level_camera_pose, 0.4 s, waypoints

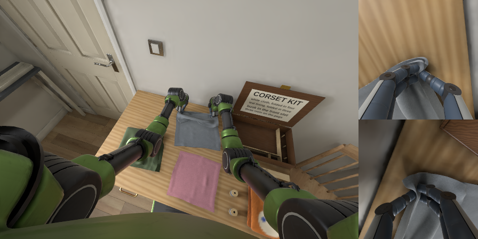R 234 825 555, 2 100 -4, 28 -4 -96, 0, tips 0 -11 145, 12 5 146, -12 6 147. L 19 825 592, -3 100 -3, 66 4 75, 0, tips 0 10 144, 12 -6 145, -12 -6 145. Base. Head 8 58. Camera 1649, 0 85 53, 100 0 0
R558706389502600496528496404000t500500500i500500500m500500500 L505706398497600497566504575000t500500500i500500500m500500500 B500500500 E500500

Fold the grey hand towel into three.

R558698384501600507534506406000t500525486i500483491m500479489 L504697393500600507570495571000t500476486i500517491m500515493 E499500
